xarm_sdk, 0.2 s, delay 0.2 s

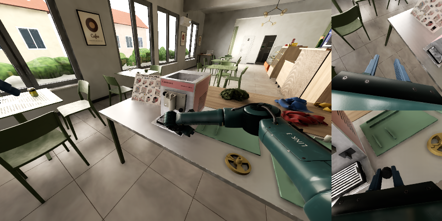R 569 -254 107, 33 -64 -69, -90 -43 -3, 27. L 511 380 412, 64 0 -77, 0 -100 0, 43. Base. Camera 118 -19 526, 85 -18 -50, -20 -98 0
right.set_servo_cartesian([568.6, -253.9, 107.3, -177.5, -46.1, -66.3])
right.set_gripper_position(206)
left.set_servo_cartesian([510.6, 380.4, 412.3, -179.7, -39.8, -0.4])
left.set_gripper_position(332)
base.move(0.0, 0.0, 0.0)

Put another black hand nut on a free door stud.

right.set_servo_cartesian([609.9, -225.2, 167.8, -188.9, -65.6, -46.8])
right.set_gripper_position(0)
left.set_servo_cartesian([510.5, 380.4, 412.4, -179.7, -39.8, -0.4])
base.move(-0.1, 0.1, 0.0)
